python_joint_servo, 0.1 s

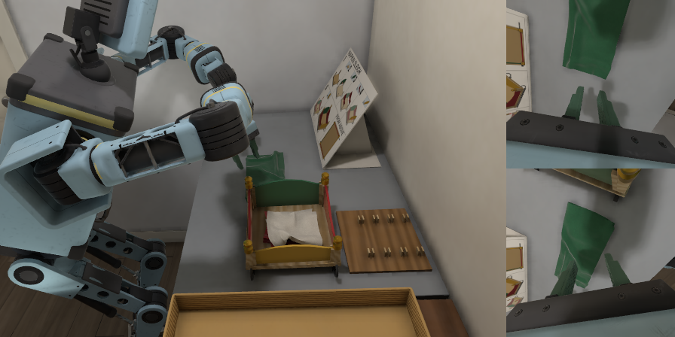R joints 137 16 -108 108 -94 69 -19, 483 -7 877, 24 7 -97, -90 -36 -25, 50. L joints 129 48 -104 117 75 -71 -30, 518 192 862, 31 -7 -95, -93 21 -32, 26. Torso joints 352. Base. Camera 351 -964 1527, 12 81 -58, 98 -20 -7
right.servo_j([2.385, 0.279, -1.883, 1.877, -1.635, 1.199, -0.335])
right.gripper.move(0.050)
left.servo_j([2.248, 0.834, -1.812, 2.050, 1.308, -1.234, -0.520])
left.gripper.move(0.026)
torso.move(0.352)
base.move(0.000, 0.000, 0.000)

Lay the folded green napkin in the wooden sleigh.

right.servo_j([2.368, 0.263, -1.860, 1.791, -1.555, 1.202, -0.559])
right.gripper.move(0.055)
left.servo_j([2.267, 0.823, -1.793, 1.989, 1.410, -1.274, -0.596])
left.gripper.move(0.029)
torso.move(0.353)
